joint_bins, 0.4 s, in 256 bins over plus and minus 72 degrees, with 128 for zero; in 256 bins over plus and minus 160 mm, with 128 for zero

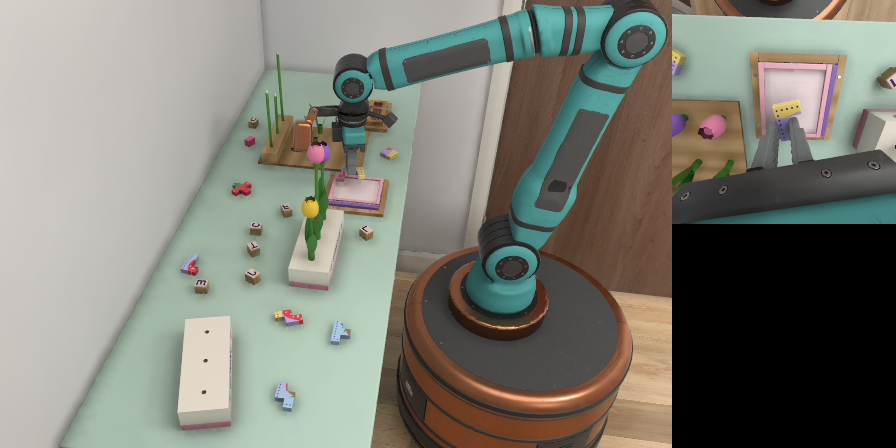R joints -23 -18 126 0 72 -9, 428 156 71, 0 1 -100, -53 85 0, 15. Base. Camera -112 1329 949, 34 -70 -63, -90 -45 0

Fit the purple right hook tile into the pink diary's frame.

130 125 132 128 126 138 28 128 128 128
